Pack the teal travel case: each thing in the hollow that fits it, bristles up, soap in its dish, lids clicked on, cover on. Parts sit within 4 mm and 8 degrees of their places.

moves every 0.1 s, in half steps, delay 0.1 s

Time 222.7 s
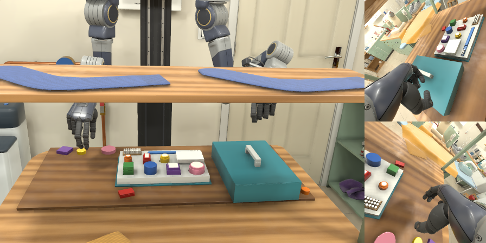C521 R429609503500600499489499401062t515508625i523585625m506585625r490541565l479539559e424595596 L565594516500600500547500588011t518472607i517434608m506456574r490460566l479461560e552590590

R417512558502514500500r500499501
R421520555500512500500
R428530550500512500500
R449540536500510500500e540488527
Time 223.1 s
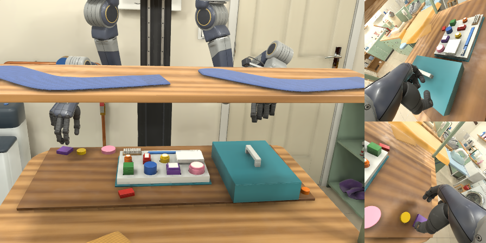C521 R411613516500600500479500402062t515508625i523585625m506585625r490540566l479539559e433593609 L565594516500600500547500588011t518472607i517434608m506456574r490460566l479461560e552590590

R470544523
R486528512500502502500
hold
hold
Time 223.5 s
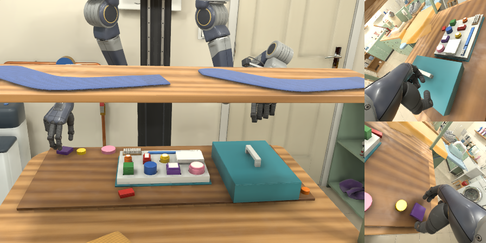C521 R406620520500600500475500403062t515508625i523585625m506585625r490540566l479539559e440591614 L565594516500600500547500588011t518472607i517434608m506456574r490460566l479461560e552590590

hold
hold
R500524500t500504500i500496500m500496500
R498544500t500512500i500488500m500488500
R500534502m500488500
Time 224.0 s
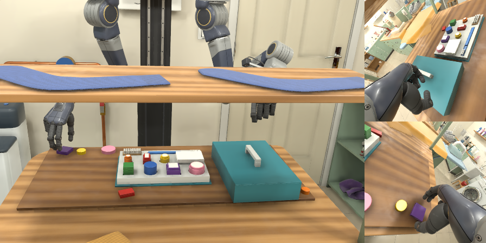C521 R406622520500600500475499403061t515508625i523584625m506585625r490540566l479539559e440591614 L565594516500600500547500588011t518472607i517434608m506456574r490460566l479461560e552590590

R500514502t500511500i500489500m500489500
Rt500503500
Rt500503500
Rt500500499
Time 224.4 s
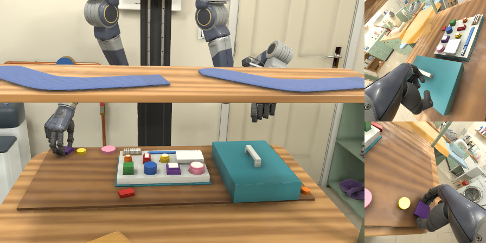C521 R406626520500600500475500403039t515518625i523571626m506571626r490540566l479539559e440590615 L566594516500600500547500588011t518472607i517434608m506456574r490460566l479461560e552590590

Rt501513498i500494499m500494498r500500499l500500499
Rt501523495i499490497m500490496r500500497l501500497
R499498504t502525494i499489497m500489496
R502482502i499488497m499489496r500500497
